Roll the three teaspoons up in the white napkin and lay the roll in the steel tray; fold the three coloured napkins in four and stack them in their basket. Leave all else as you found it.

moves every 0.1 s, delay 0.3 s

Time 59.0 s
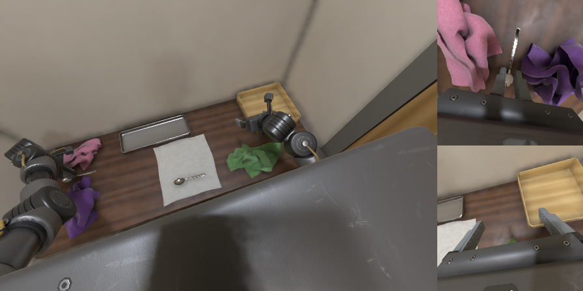C562 R535665367476570568594500533110e592642268 L347702318500600500535500406017e399622268

L500513500500499500500
L500510500
L500507499
L500503500
hold
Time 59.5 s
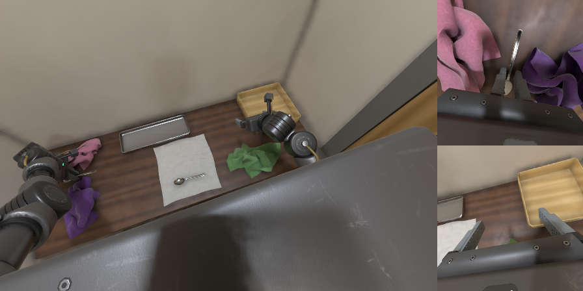C562 R535665367476570568594500533110e592642268 L347708318500600500537500407017e397619270

L500500500
hold
hold
hold
L500500500500500500483
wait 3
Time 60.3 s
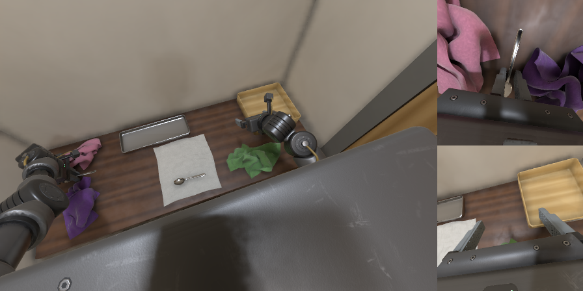C562 R535665367476570568594500533110e592642269 L347709318500600500537500407016e397618271

hold
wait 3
L500491500
L500480500
L501467499
L505460499
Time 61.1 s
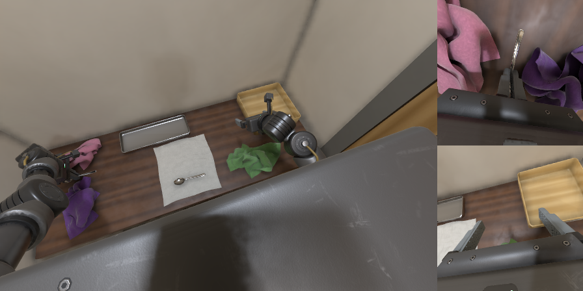C562 R535665367476570568594500533110e592642268 L347709318500600500537500407004e397619270

L517465499499500500500
L530475499
L541486500499501500500
L545492501
L547496501500501500500
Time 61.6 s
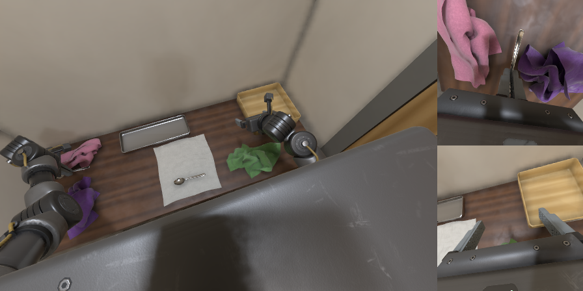C562 R535665367476570568594500533110e593642269 L351693318500600500537500407004e406629263

L547497501
L547499501500501499500
L546499501
L546499501
L547499501500501500500
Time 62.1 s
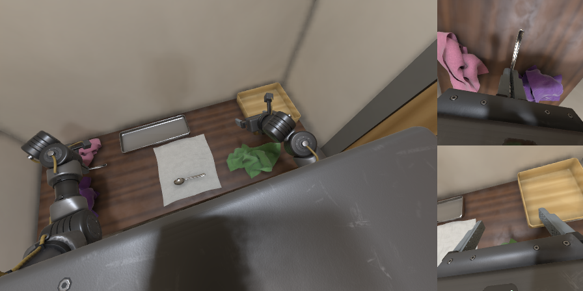C562 R535665367476570568594500533110e592642269 L374689319499600500535500406004e416637254

L547499500
L547500499
L547500499500501499500
L546501499
L545502498
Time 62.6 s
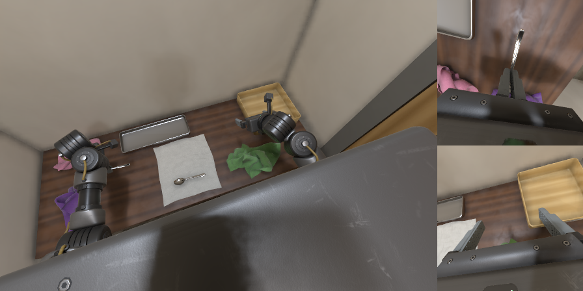C562 R535665367476570568594500533110e592642268 L398688319499600500534500406004e422641247

L546503498500501500500
L546502498
L546502498500501500500
L547504497
L546505497500501499500
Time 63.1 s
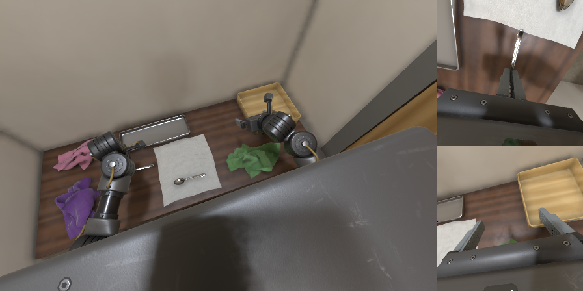C562 R535665367476570568594500533110e592642268 L422689318499600500533500405004e427643244

L546505497500501499500
L545506497
L546508498500501500500
L544510498
L543514499500502500500
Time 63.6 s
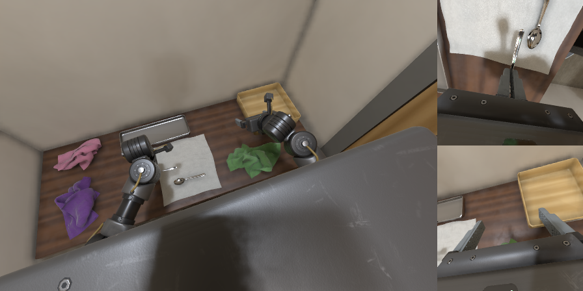C562 R535665367476570568594500533110e592642268 L446691316500600500531500405004e434643244

L538518499
L527521499
L514521499
L504514499
hold
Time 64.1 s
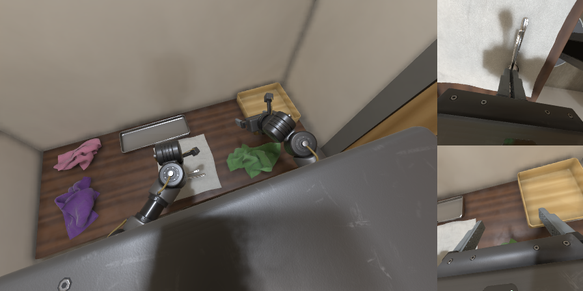C562 R535665367476570568594500533110e592642268 L467699316499600499529500404004e446643245

hold
hold
hold
L500500500
L500502500
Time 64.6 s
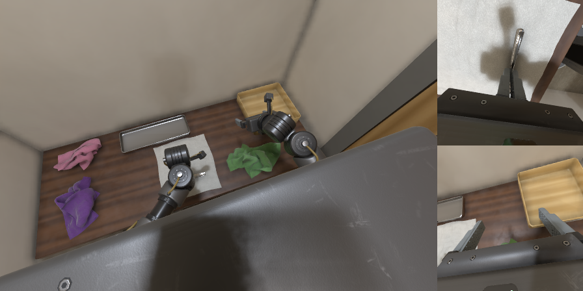C562 R535665367476570568594500533110e593642268 L469703316499600500529500404004e449643245

L500504500
L500505499500500499500
L500504499e500502494
L500504499
L499504499500501500500
